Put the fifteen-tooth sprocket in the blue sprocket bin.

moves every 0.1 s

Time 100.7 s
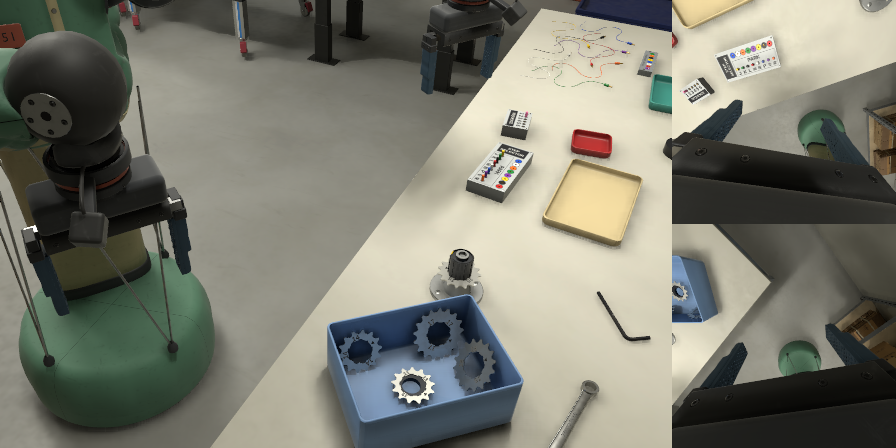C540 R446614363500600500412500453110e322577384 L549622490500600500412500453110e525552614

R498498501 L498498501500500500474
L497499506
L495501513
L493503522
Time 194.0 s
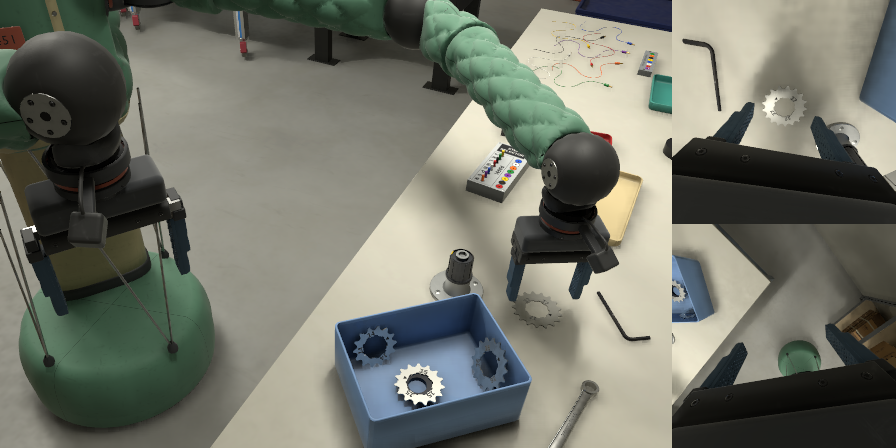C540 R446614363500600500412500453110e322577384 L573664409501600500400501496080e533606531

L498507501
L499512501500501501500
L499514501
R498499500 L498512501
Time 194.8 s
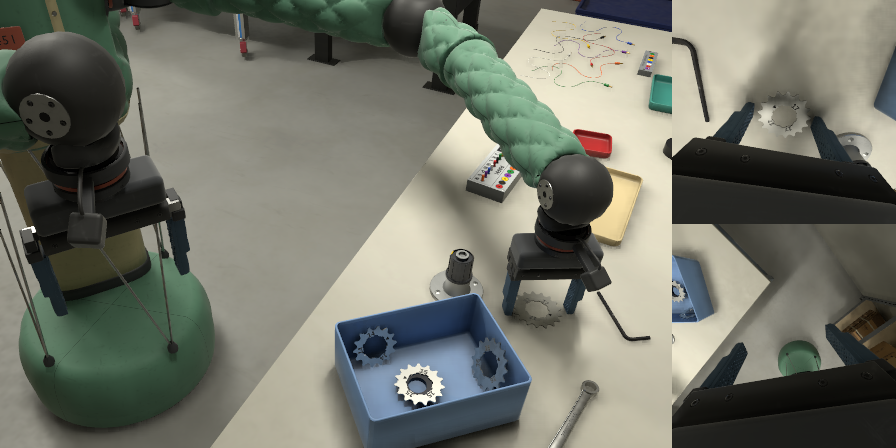C540 R446614363500600500412500453110e321578384 L573672409500600500400500497080e533610531

hold
L498500500500500500496
hold
hold
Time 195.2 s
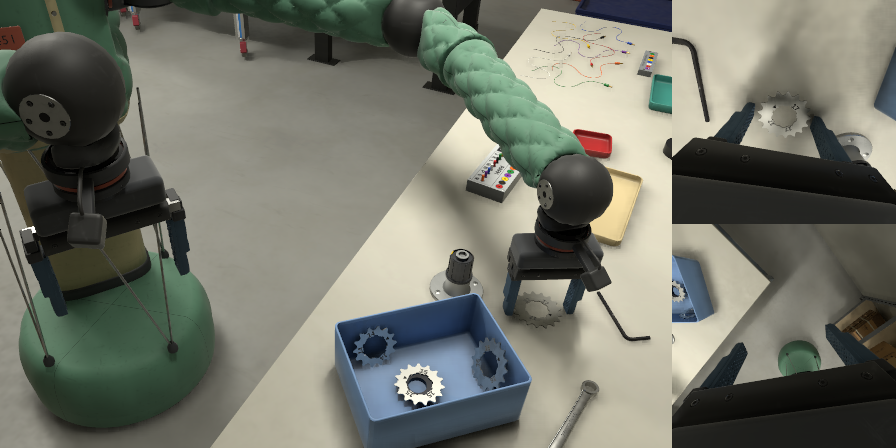C540 R446614363500600500412500453110e322578384 L573672409500600500400500497076e533610530

L498500501500500500496
hold
L499500501500500500496
hold
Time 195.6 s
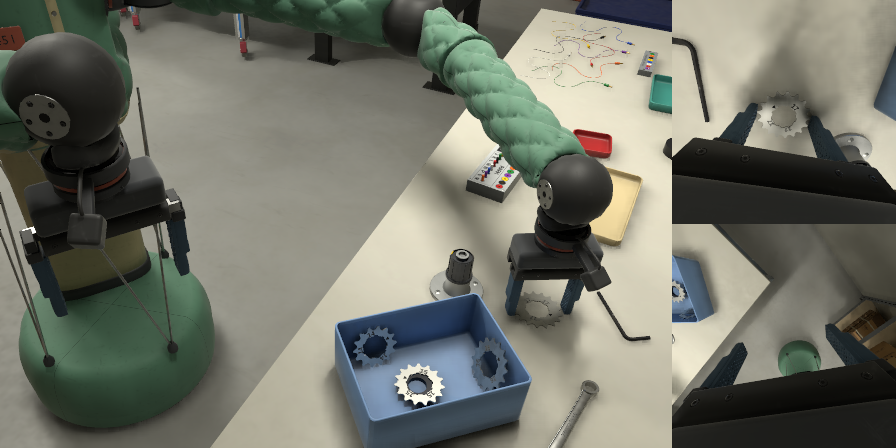C540 R446614363500600500412500453110e322578384 L573672409500600500400500497071e533610531

L499500501500500500496
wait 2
L498494501e496499487
L498487501e496497489
L499477500e496493488
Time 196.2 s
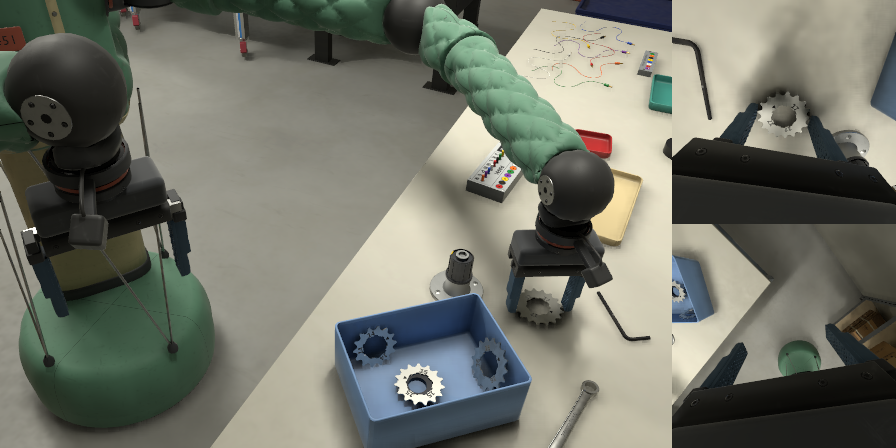C540 R446614363500600500412500453110e322578384 L573669409500600500400500497071e533609531

L498469500
L496458501
R498498501 L492451503500499500500
L478458508500495500500
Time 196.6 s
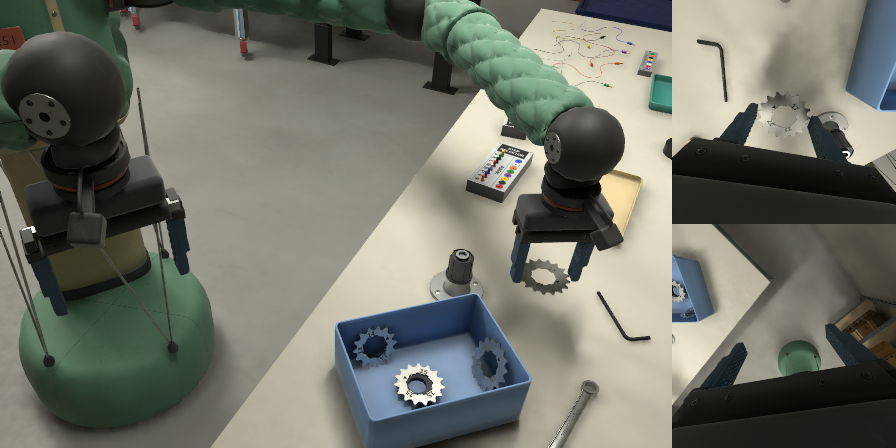C540 R446614363500600500412500453110e321578384 L571653410500600500400500496071e534603532

L462471513500492500500e504492511
L451486517500490500500
L449494518500489501500
L454503516501490501500
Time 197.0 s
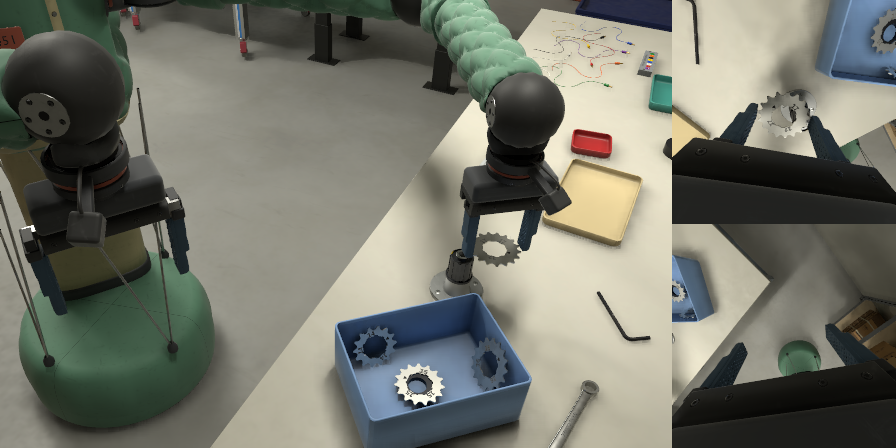C540 R446614363500600500412500453110e321578384 L552648416500600499402500481071e537601542

L463507513501492501500
L477510508
L489512504
L496509501
